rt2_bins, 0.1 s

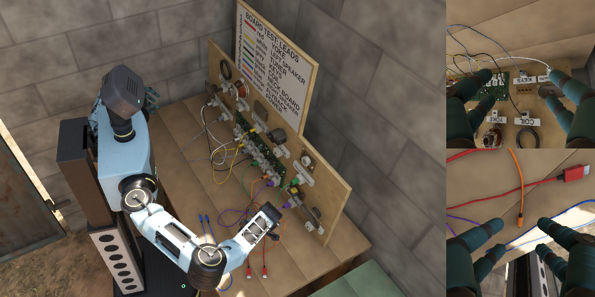R 394 -255 94, -29 17 -94, -50 -87 0, 38, tips 19 -27 131, 19 27 131, -19 27 131, -19 -27 131. L 152 464 187, 74 -10 -67, 13 99 0, 65, tips 18 41 131, 19 -41 131, -19 -41 131, -19 41 131. Base. Camera 183 -859 1318, 15 65 -75, 98 -22 0

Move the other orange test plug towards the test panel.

0 125 130 125 133 136 126 205 128 124 130 128 137 132 128 136 132 128 119 132 128 128 128 128 128 128 105 128 128 128 128 128 128 128 128 128 128 128 128 128 128 128
